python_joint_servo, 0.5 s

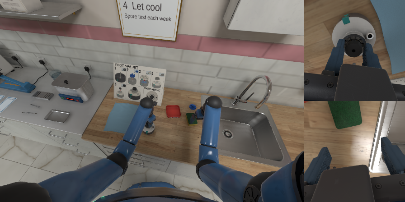R joints 16 12 102 2 -110 -16, 499 -331 114, 8 1 -100, 0 -100 -1, 94. L joints -26 20 85 0 -105 160, 511 8 82, 0 0 -100, 71 70 0, 36. Torso joints 830. Base. Camera 106 -3 840, 62 -2 -78, -4 -100 0
right.servo_j([0.286, 0.214, 1.787, 0.036, -1.923, -0.272])
right.gripper.move(0.094)
left.servo_j([-0.449, 0.357, 1.483, -0.001, -1.836, 2.796])
left.gripper.move(0.036)
torso.move(0.830)
base.move(0.000, 0.000, 0.000)

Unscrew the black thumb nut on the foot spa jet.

right.servo_j([0.286, 0.215, 1.785, 0.036, -1.922, -0.272])
left.servo_j([-0.448, 0.358, 1.487, 0.001, -1.842, 2.281])
